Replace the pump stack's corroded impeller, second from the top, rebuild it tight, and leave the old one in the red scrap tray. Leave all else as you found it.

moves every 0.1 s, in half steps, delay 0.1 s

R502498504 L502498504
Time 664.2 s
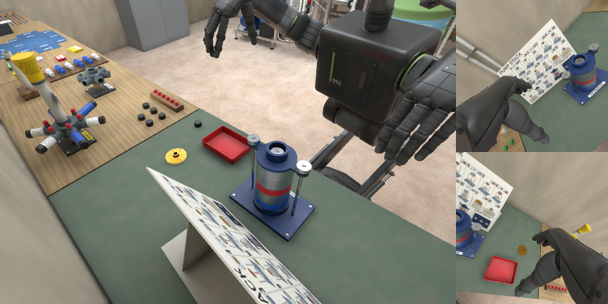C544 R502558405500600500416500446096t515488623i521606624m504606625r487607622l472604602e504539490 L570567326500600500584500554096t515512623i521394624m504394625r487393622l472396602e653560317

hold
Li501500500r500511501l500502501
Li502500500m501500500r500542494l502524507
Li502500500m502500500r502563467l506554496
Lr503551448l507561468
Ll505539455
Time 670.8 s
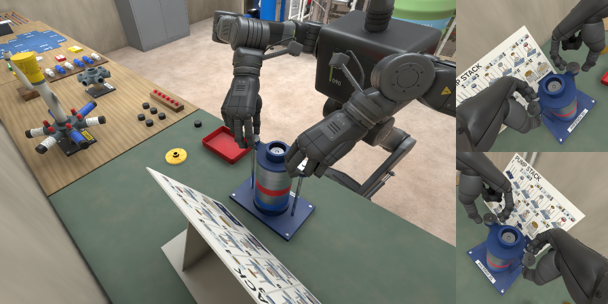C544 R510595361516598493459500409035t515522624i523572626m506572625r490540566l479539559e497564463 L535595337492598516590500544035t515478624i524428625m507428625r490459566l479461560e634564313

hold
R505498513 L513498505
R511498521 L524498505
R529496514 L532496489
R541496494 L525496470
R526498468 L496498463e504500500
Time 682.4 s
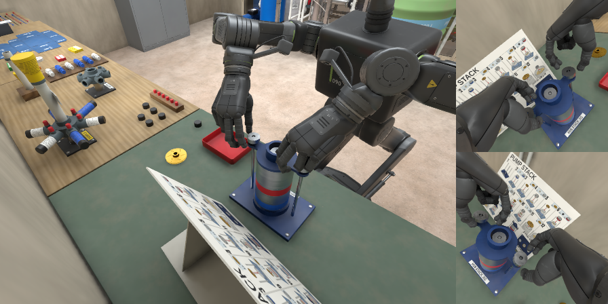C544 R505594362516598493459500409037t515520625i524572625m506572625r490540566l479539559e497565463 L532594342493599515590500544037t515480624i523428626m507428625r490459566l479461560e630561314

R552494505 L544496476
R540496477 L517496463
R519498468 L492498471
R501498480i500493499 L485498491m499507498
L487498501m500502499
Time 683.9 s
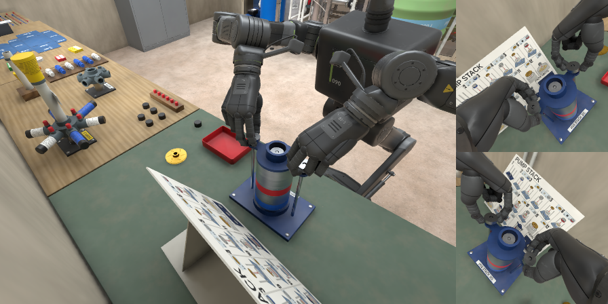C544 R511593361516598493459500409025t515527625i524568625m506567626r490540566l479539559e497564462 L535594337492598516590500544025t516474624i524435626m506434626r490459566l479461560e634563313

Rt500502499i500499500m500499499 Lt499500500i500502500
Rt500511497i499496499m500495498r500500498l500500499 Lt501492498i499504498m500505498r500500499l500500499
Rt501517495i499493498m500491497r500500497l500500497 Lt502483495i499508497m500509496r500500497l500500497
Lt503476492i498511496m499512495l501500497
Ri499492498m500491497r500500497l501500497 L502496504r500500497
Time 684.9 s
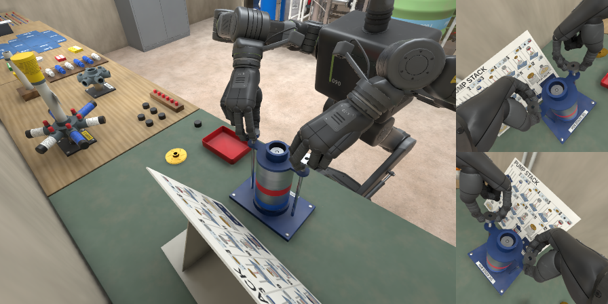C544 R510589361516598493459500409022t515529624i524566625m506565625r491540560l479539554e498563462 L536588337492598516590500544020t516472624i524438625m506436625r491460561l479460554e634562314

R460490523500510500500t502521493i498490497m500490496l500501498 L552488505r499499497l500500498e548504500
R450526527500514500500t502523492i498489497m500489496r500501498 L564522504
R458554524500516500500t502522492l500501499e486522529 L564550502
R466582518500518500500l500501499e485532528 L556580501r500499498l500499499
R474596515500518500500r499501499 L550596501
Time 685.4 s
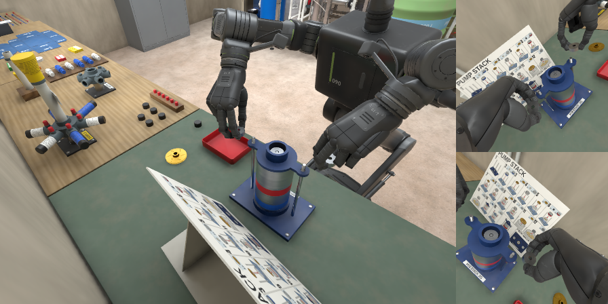C544 R501593365515598491450500413021t515530624i524566625m506566625r491541557l479541552e496563467 L548592337492598515590500544020t516472624i524438625m507436625r490459557l479460552e645564314

R479610513500518500500 L546606503
R481610512500520500500 L546608503
R481608512500520500500i498488496r500502499l500501500 L547606504
R482606514500520500500 L546606503
R486596512498516501500 L540598503
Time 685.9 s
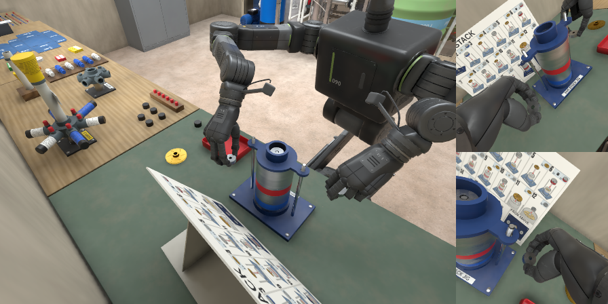C544 R496620367514598489437500423021t515530624i524566625m506566625r490542556l478542551e493574471 L560618337492598516590500544020t516472624i524438625m507436625r490458556l478459551e660577315

R489582509498512501500 L531588502
R491568506500508500500 L520576502
R495562504 L512568502
R499544503 L505550502
R501530502 L501532502
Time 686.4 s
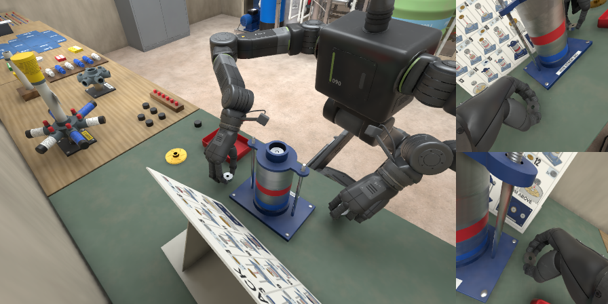C544 R493639369513598488431500428021t515530624i524566625m506565625r490543556l478542551e493584471 L566639337492598516590500544020t516472624i524438625m507436625r490458556l478459551e667583318

R501512502 L501512502
hold
hold
hold
Rt502513496i499493498m499493497 Lt501486496i499506498m499507497r500499500
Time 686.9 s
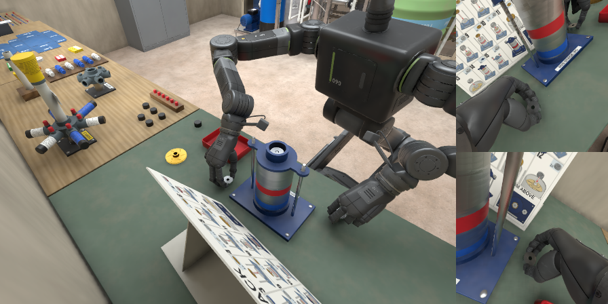C544 R493641369513598488431500428021t515530624i524566625m507565625r490543556l478542551e493587471 L566641337492598515590501544020t515472624i524438625m507436625r490458556l478459551e667584318

R502498504t500502500i500499500m500499500 Lt500498500i500501500m500501500r500499500
Rt500499500i500501500m500501500 Lt500501500i500499500m500499500r500501500
Rt500499500i500502500m501502500 L501498502t500501500i500498500m500498500r500501500
Rt500499500i500502500m500502500 Lt500501500i500498500m500497501
Rt500499500i500503500m500503501 L501496502t500501500i500497500m500496501
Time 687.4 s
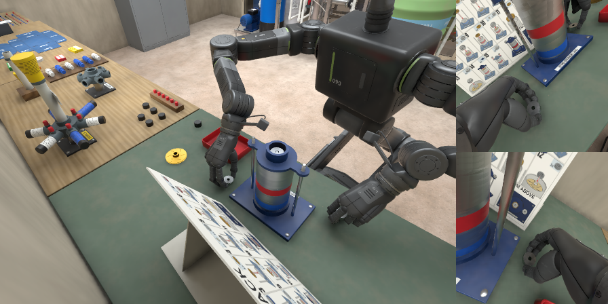C544 R493642369513598488431500428025t515527624i524568625m507566625r490543556l478542551e493587471 L566642337492598516590500544024t515475625i524436625m506435624r490459556l478459551e667584318

R501492502t500494500i500505500m500507501r500499502l500499502 L501486502t500506500i500492500m500491501r500501502l500501502
R501484502i500503500m500508501r500497504l500499503 L499472503t500511499i500487500m500484500r500501504l500501503
R501468502t500496500m500506500r500498506l501498505 L497446503t500515500i500483500m500482500
R501456502m500501500r500499504l500499503 L495426504497498499500i500486500m500488500r500500506l501501505
R499458503m500498500l500500503 L491414506497496499500
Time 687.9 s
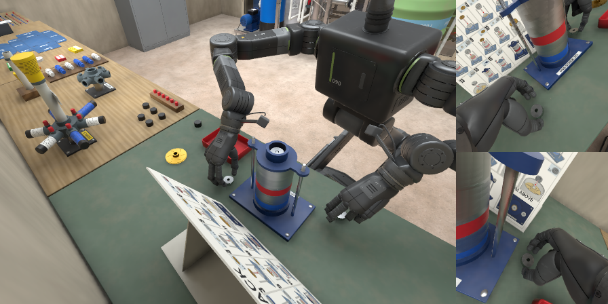C544 R493638369513598488431500428037t515521624i524572625m506574625r490540561l478540555e493585471 L565635337492598516590500544054t515488625i524420625m506417625r490460560l478460554e667583318

R499470503m500498500r500500502l500500502 L484412509497494497500m500499500r500500504l500501504e469472487
R499484503r500500502 L474404511497490497500l500500502e452460483
Rr500500502l500500501e500494500 L469394513494486496500r500500502e436450481
Rr500500502l500500501 L465390514494486496500e427446485
Rr500500502 L463388515493486494500l500500501e426440487
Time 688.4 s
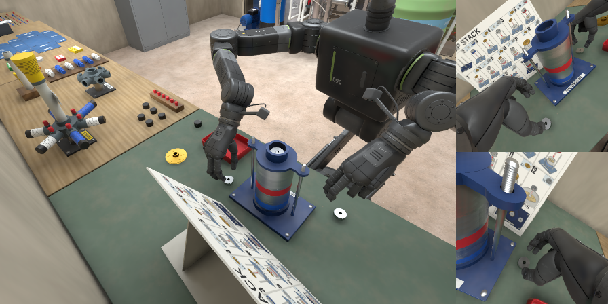C544 R493633369513598488431500428036t515521624i524572625m506572626r490540564l478540558e493582472 L560612339493599511586500551062t515492625i524415625m506414625r490460565l479461559e659576315

L459388515494484496500e419430496
Rr500500501l501499501 L451394518493484494500
L436406522491482495500
L418426527491482495500
L403452531492482497500
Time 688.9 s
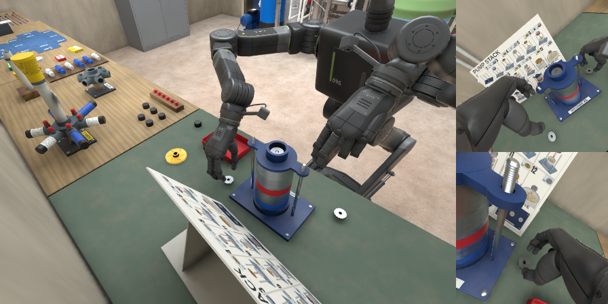C544 R493633369513598488431500428036t515521624i524572625m506572626r490540566l479539559e493582471 L548587342497600505578499563062t515492625i524415625m506414625r490460566l478461560e638559315

R501498502 L394474532494484496500e380446538
L403494531494488496500
L422508525495490498500
L450532516496492500500
L475552508
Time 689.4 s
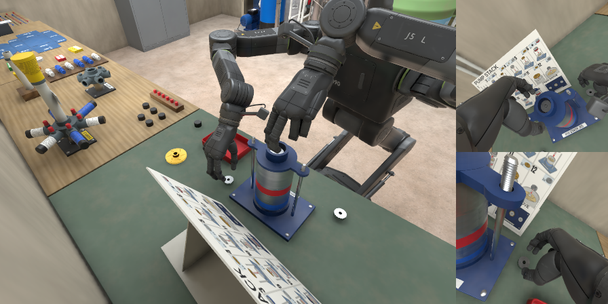C544 R493633369513598488431500428036t515521624i524572625m506572626r490540566l479539559e493582471 L525584348500600500570500571062t515492625i524415625m506414625r490460566l478461560e611547323

L493552503
L499538503
L501518502
hold
hold
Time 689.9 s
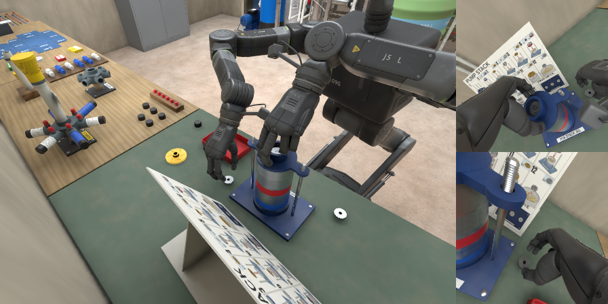C544 R493633369513598488431500428036t515521624i524572625m506572626r490540566l479539559e493582471 L523594349500600500569500572062t515492625i524415625m506414625r490460566l478461560e606551323

hold
hold
L503498501
R502498499
L503498501
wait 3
Lt500496500i500505500m500505500
hold
R501498502 Li500505500m500505500
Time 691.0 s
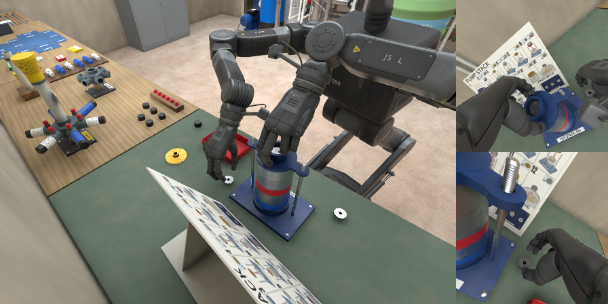C544 R493633368513598488431500428036t515521624i524572625m506572626r490540566l479539559e493582471 L523594349500600500569500572061t515491625i524416625m506415625r490460566l478461560e607551322

Lt500496500i500505500m500505500
Li500505500m500505500
Lt500496500i500505500m500505500
Lt500496500i500505500m500505500
Lt500496500i500501500m500505500
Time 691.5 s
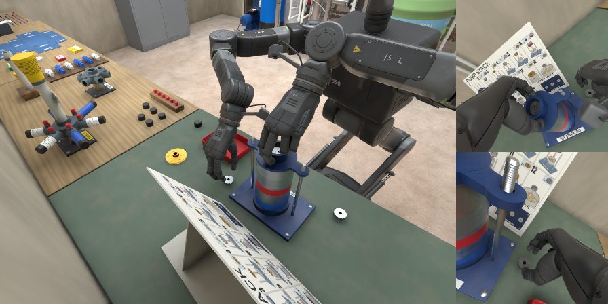C544 R493633368513598488431500428036t515521624i524572625m506572626r490540566l479539559e493582471 L523594349500600500569500572047t515486625i524424625m506424625r490460566l478461560e607551322

L501498502t500495499i500502499m500502499
Lt501484498i499508499m500507498r500500498l501500498
Lt501474494i499513498m500511496r500500497
Lt502471493i498514497m499513496l501500497
L501490502t502470492i498516496m499515495r500500497l501500497
L503478501r500500497
L503458503l500500498e504478509
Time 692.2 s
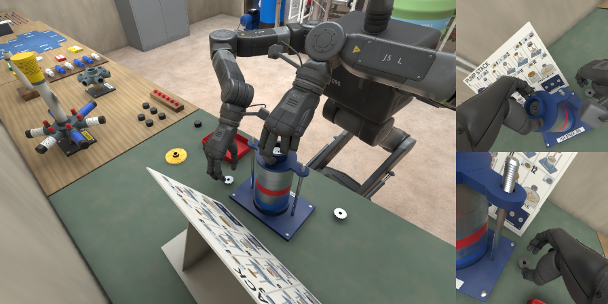C544 R493633369513598488431500428036t515521624i524572625m506572626r490540566l479539559e493582471 L523594349500600500569500572042t515483624i524426625m506426625r490460563l479461557e607551322

L503436503r500500497l500500498
L512428493
L525438477r500500497l500499498
L544462454
L560480436
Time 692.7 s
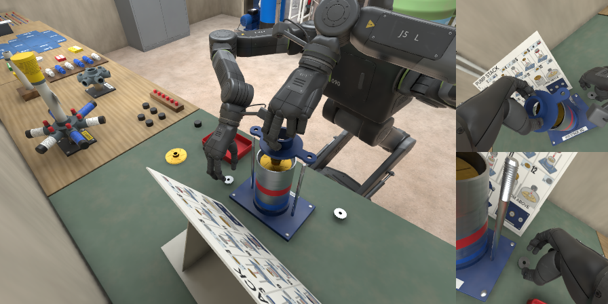C544 R493633369513598488431500428036t515521624i524572625m506572626r490540566l479539559e493582471 L525582347500600500569500572041t515483625i524426625m505427625r491460559l479461553e610547324

L573492425r499499499l500499499e584526468
L580496420e592530471
L581498417e592532477
L579502418r500499499l500499499
L573516425
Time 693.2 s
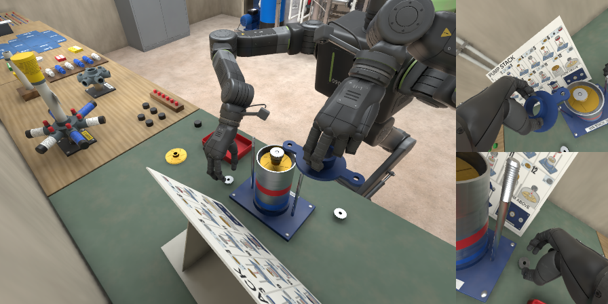C544 R493633368513598488431500428036t515521624i524572625m506572626r490540566l479539559e493582471 L542581329500600500569500572041t515483625i524426625m505427625r490459557l478459552e630553317

L567540432
L552568448r500499499
L534590467
L519604484e536542498
L509608494
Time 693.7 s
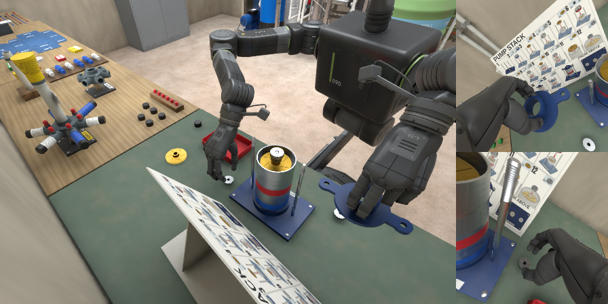C544 R493633368513598488431500428036t515521624i524572625m506572626r490540566l479539559e493582471 L556593313499600500569500572041t515483625i524426625m505427625r490458556l478458551e649566314

L506606498
L504602498
L504598498
L504590500
L503580503
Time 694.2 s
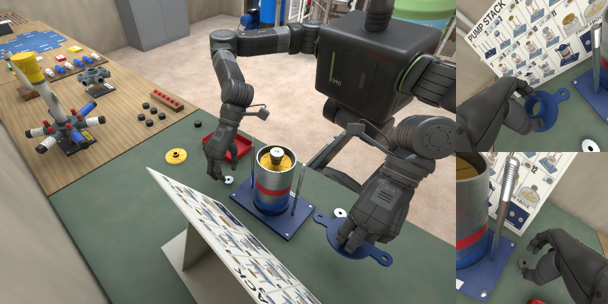C544 R493633368513598488431500428036t515521624i524572625m506572626r490540566l479539559e493582471 L558620311500600500569500572041t515483625i524426625m505427625r490458556l478458551e653575314

L503566501e499512498
L501550502e493506499
L501530502
L500512504
L502500504
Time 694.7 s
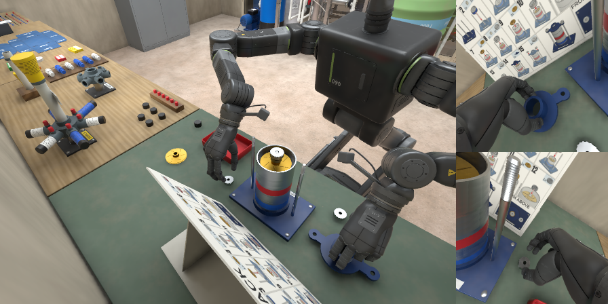C544 R493633368513598488431500428036t515521624i524572625m506572626r490540566l479539559e493582471 L558637311500600500569500572041t515483625i524426625m505427625r490458556l478458551e653579313

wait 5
L499494503
hold
hold
hold
R504484500 L502496504t500485497i499508498m501507498
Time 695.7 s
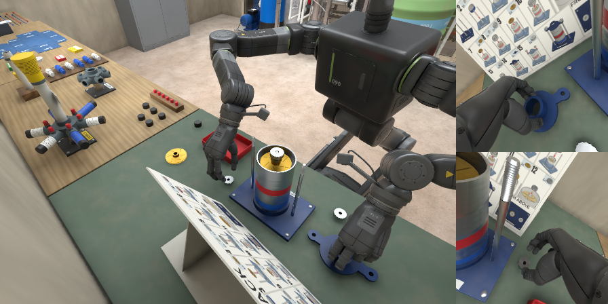C544 R493633368513598488431500428036t515521624i524572625m506572626r490540566l479539559e493582471 L558638311500600500569500572041t515483625i524426625m505427625r490458556l478458551e653579313

R508468499501500502500 L502494504t500501500i500501500m500501500
R515438494502500504500 Li500499500m500499500
R520414490504500505500 Lt500501500i500498500m499498500
R523394486505500507500 Lt500501500i500498500m500498500
R524388486505500507500 L501496502t500502500i500497500m500497500
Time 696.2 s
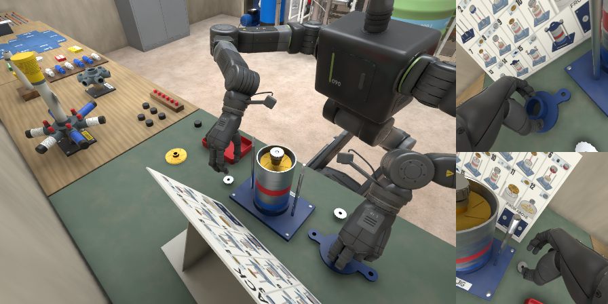C544 R496621367510599490431500428036t515521624i524572625m506572626r490540566l479539559e493576469 L558637311499600500569501572046t515486625i524424625m505425625r490458556l478458551e653579313

R526384485505500507500 L501492502t500507500i500492500m500492500r500500503l501502502
R528384484507500506500 L501482502i500492500m501491500r500501504l501503503
R538388478507500506500 L501466502r500502507l500502505
R552400468507500506500 L501454502t500501500
R569424457507500506500 L502456504r500500504l500500502
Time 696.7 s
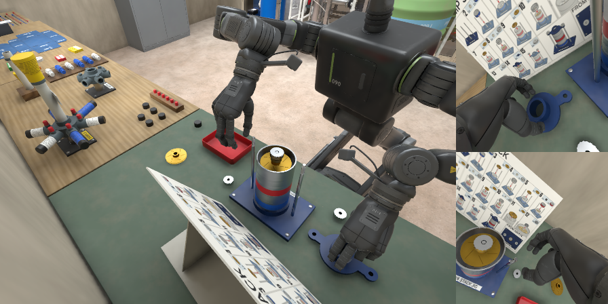C544 R503594362505600495431500428036t515521625i524572625m506572626r490540566l479539559e499560460 L558633311500600500569500572062t515492625i524415625m506415625r490459562l478461555e653578313

R582444447505500507500 L502468504r500500502l501500502
R583474449505500507500 Lr500500502
R571498456504500505500 Lr500500502l500500502
R547530472 L499496503l500500502
R524550486501500502500 Lr500500501
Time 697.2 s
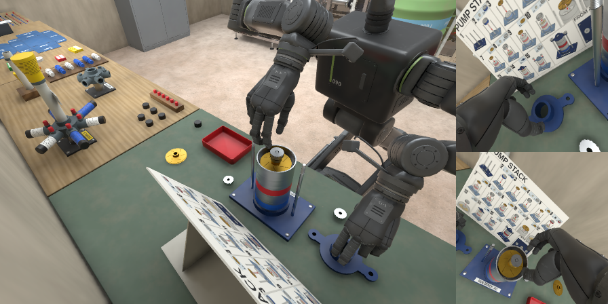C544 R521586350501600500431500428036t515521624i524572625m506572626r490540566l479539559e511551444 L558628311500600500569500572062t515492625i524415625m506415625r490459565l479461558e654577314

R508552499
R503536501
R502518504
hold
hold
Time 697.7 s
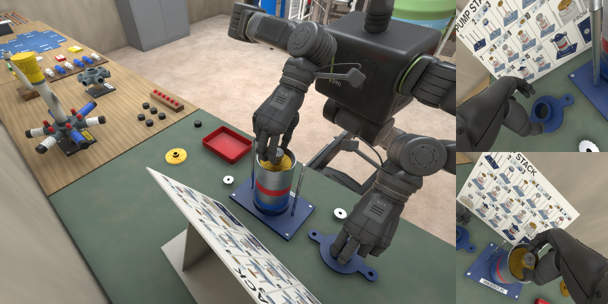C544 R523595349500600500431500428036t515521624i524572625m506572626r490540566l479539559e511555441 L558628311500600500569500572062t515492625i524415625m506415625r490460566l479461559e653577314

hold
hold
hold
R499496503
hold
R500496504
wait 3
R509500511
R519502514
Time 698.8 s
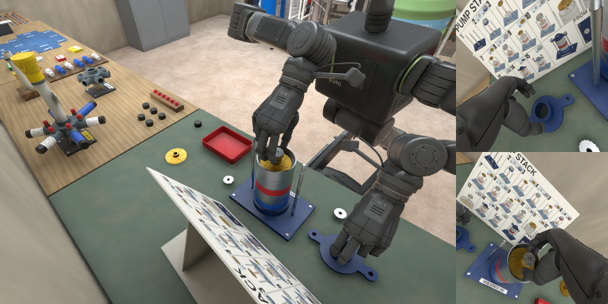C544 R523595349500600500431500428036t515521625i524572625m506572626r490540566l479539559e511555441 L558628311500600500569500572062t515492625i524415625m506415625r490460566l479461559e654577314

R533500502
R536498481i499499500
R513498464m500496499
R475498465m500494498
R440498501m500497499
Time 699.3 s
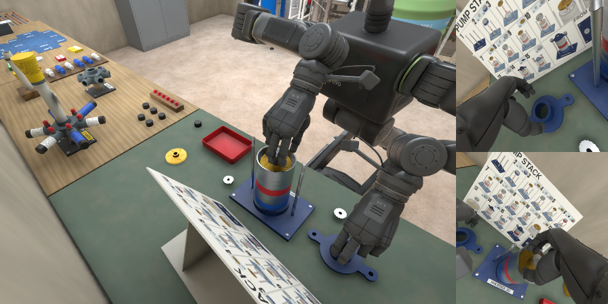C544 R527595345500600500431500428036t515521625i524572625m506573625r490540566l479539559e514554438 L558628311500600500569500572062t515492625i524415625m506415625r490460566l479461559e654577314

R435498542m500499500
R467498567m500501501
R506498562t492505499
R556498510m500501500
R573496457t499501500
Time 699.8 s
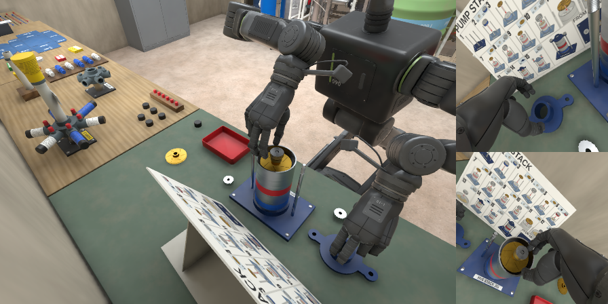C544 R520596354500600500431500428036t515521624i523572625m506572626r490540566l479539559e508555446 L558628312500600500570500572062t515492625i524415625m506415625r490460566l479461559e653577313

R540498434
R492498449i501495499
R444498499t501500500i500499500m500497500
R434498544m500499500
R465496568
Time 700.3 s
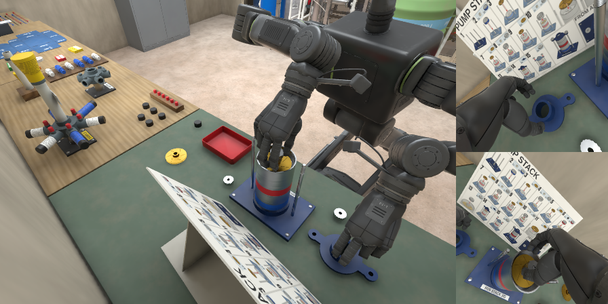C544 R522596345500600500431500428038t519519625i524572625m506572625r490540566l479539559e514555438 L558628311500600500569500572062t515492625i524415625m506415625r490460566l479461559e654577314

R507498560t494506499
R558498509
R573498457t499501500
R540496434
R492498449i501495499
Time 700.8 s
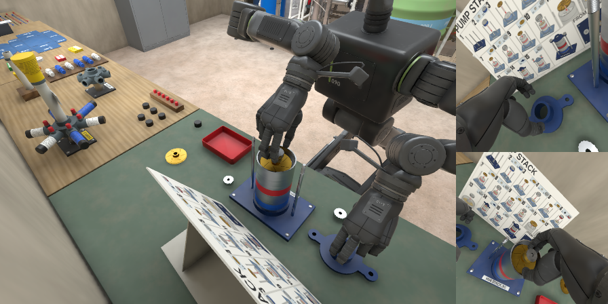C544 R527595348500600500430500428038t515522624i523574626m506576626r490540566l479539559e511554442 L558628311500600500569500572062t515492625i524415625m506415625r490460566l479461559e654577314

R444496499
R434498544i501500500
R465498568i500501500
R505498561
R557498507
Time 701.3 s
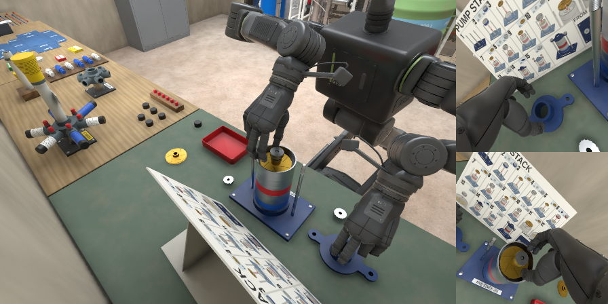C544 R518596352500600500431500428037t515520625i524572625m506572625r490540566l479539559e509555444 L558628312500600500569500572062t515492625i524415625m506415625r490460566l479461559e653577313

R572496455
R540498434
R490498450i500496500
R444498499
R435498546
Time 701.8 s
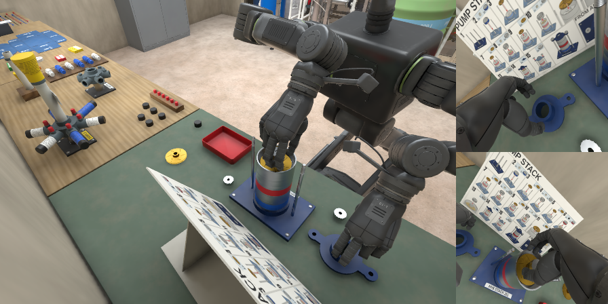C544 R525595343500600500431500428036t515521624i524572625m506573625r490540566l479539559e515555437 L559628311499600500569500572062t515492625i524415625m506415625r490460566l479461559e654577314

R466498570t499500500
R506498562t494505499
R557498507
R572496455t500501500
R541498431
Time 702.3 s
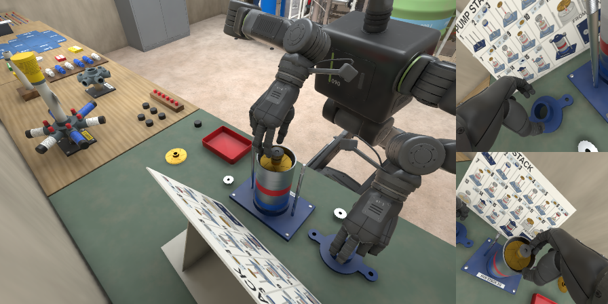C544 R523595352500600499430499428038t515521624i523577626m506572625r490540566l479539559e509554445 L557628312500600500570500572062t515492625i524415625m506415625r490460566l479461559e653577314

R490498450
R444496501
R433496547
R468498569
R507498560t494505499
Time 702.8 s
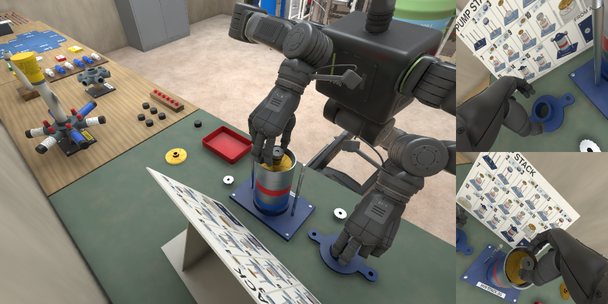C544 R519595349500600500431500428041t518517625i524572626m506572625r490540566l479539559e511555441 L558628311500600500569500572062t515492625i524415625m506415625r490460566l479461559e653577313

R557498507
R572496455t500501500
R540498434
R492498449
R444498499
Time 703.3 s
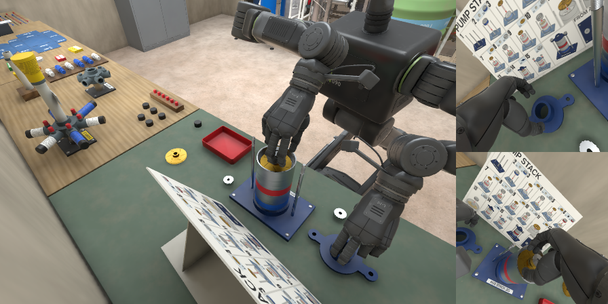C544 R527595345500600500431500428037t515521624i524572626m506573626r490540566l479539559e514554438 L558628311499600500569500572062t515492625i524415625m506415625r490460566l479461559e654577314

R434498544
R466498570
R502498564t494505499
R540498525
R547496487
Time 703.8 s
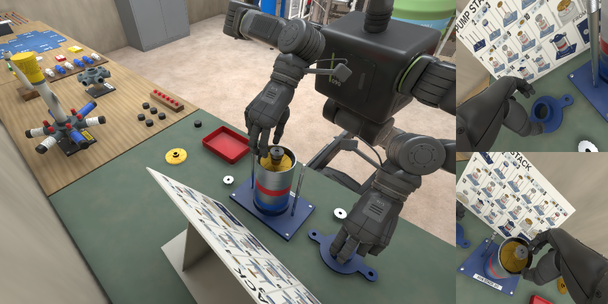C544 R520595355500600500431500428036t515521624i524572626m506572625r490540566l479539559e508555446 L558628312500600500570500572062t515492625i524415625m506415625r490460566l479461559e653577313

R534496477
R523498488
R509498501i500493499
Ri500493498
Ri499492498m500497499
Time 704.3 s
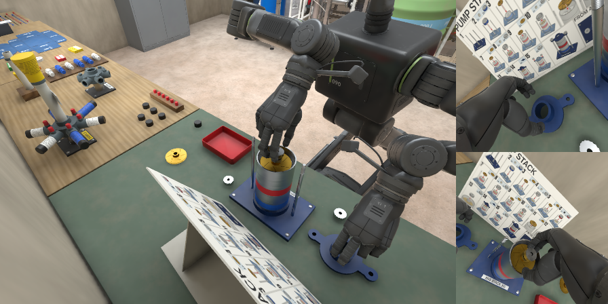C544 R525595351500600500430500428039t515522624i524576626m506575626r490540566l479539559e511553443 L558628311500600500569500572062t515492625i524415625m506415625r490460566l479461559e654577314

R516498496m500496499
R531498481i499491499
R525496466i499491499m501495499
R495498457
R455498480i500502500m501493498
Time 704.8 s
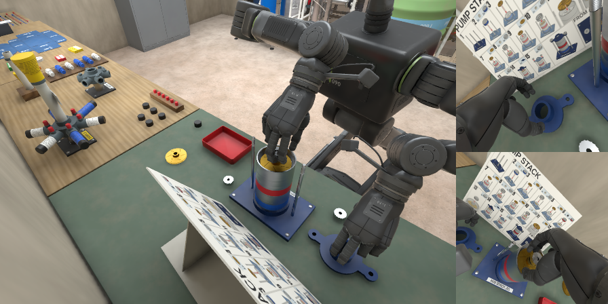C544 R528595346500600500431500428034t515522624i523568624m506573625r490540566l479539559e514553439 L558628311500600500569500572062t515492625i524415625m506415625r490460566l479461559e654577314

R431498522i500505501m500499500
R448498558m500502501
R486496571
R533498538t496506499
R572496479t500502500 L503498501
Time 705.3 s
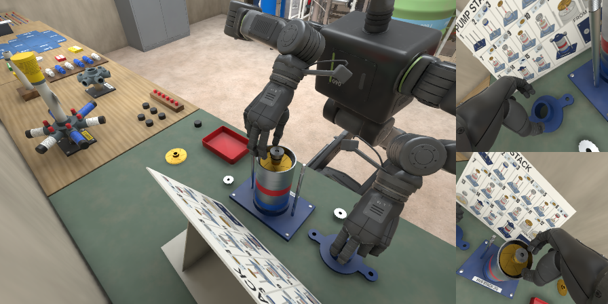C544 R519595354500600500431500428036t515521624i523572625m507572625r490540566l479539559e509555445 L558628312500600500570500572062t515492625i524415625m506415625r490460566l479461559e653577314

R560498441
R518498434
R465498473t500499500i501498500m500496499
R431496526
R448498562
